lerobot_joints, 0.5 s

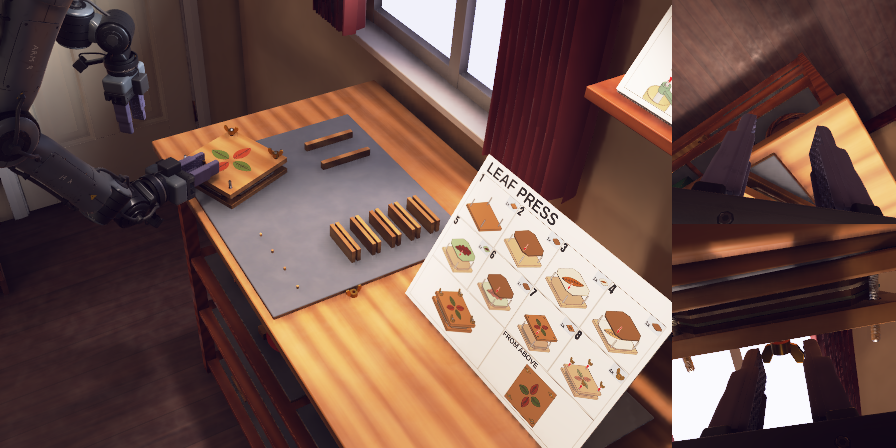R joints -34 0 -20 71 -11 45 -19, 225 -22 76, 90 43 -9, -43 90 0, 33. L joints -37 28 -42 122 28 -76 -20, 118 152 109, 0 0 -100, 65 76 0, 46. Torso joints 765. Base. Camera -77 -1310 1024, 32 69 -65, 91 -42 1
{"right_j1.pos": -34.5, "right_j2.pos": 0.3, "right_j3.pos": -19.9, "right_j4.pos": 70.5, "right_j5.pos": -10.8, "right_j6.pos": 44.9, "right_j7.pos": -19.5, "right_grip.pos": 35, "left_j1.pos": -36.5, "left_j2.pos": 28.0, "left_j3.pos": -41.6, "left_j4.pos": 122.2, "left_j5.pos": 28.4, "left_j6.pos": -76.2, "left_j7.pos": -20.1, "left_grip.pos": 49, "t1.pos": 765.3, "forward.pos": 0.0, "left.pos": 0.0, "turn_left.pos": 0.0}

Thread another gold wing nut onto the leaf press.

{"right_j1.pos": -33.0, "right_j2.pos": 0.1, "right_j3.pos": -20.2, "right_j4.pos": 67.7, "right_j5.pos": -10.9, "right_j6.pos": 46.7, "right_j7.pos": -19.6, "right_grip.pos": 51, "left_j1.pos": -36.6, "left_j2.pos": 27.9, "left_j3.pos": -41.5, "left_j4.pos": 122.2, "left_j5.pos": 28.3, "left_j6.pos": -76.2, "left_j7.pos": -20.2, "left_grip.pos": 49, "t1.pos": 765.3, "forward.pos": -0.1, "left.pos": 0.0, "turn_left.pos": 0.0}
